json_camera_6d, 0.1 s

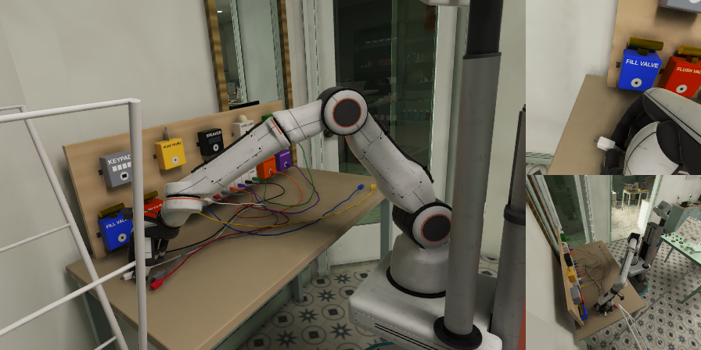R -342 273 884, -26 97 6, -55 -19 81, 1, tips 25 50 154, 25 84 156, 9 62 104, -14 57 93, -30 55 84. Base. Camera 485, -10 -95 -30
{"arm": {"position": [-0.342, 0.273, 0.884], "rotation": [-0.793, -0.177, -0.583, -0.553, -0.193, 0.810], "gripper": 0.001, "thumb": [0.025, 0.050, 0.154], "index": [0.025, 0.084, 0.156], "middle": [0.009, 0.062, 0.104], "ring": [-0.014, 0.057, 0.093], "little": [-0.030, 0.055, 0.084]}, "base": [0.000, 0.000, 0.000]}

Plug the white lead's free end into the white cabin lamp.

{"arm": {"position": [-0.342, 0.274, 0.885], "rotation": [-0.793, -0.176, -0.583, -0.553, -0.193, 0.810], "gripper": 0.000, "thumb": [0.026, 0.058, 0.150], "index": [0.027, 0.076, 0.152], "middle": [0.009, 0.061, 0.100], "ring": [-0.014, 0.057, 0.090], "little": [-0.030, 0.056, 0.081]}, "base": [0.000, 0.000, 0.000]}
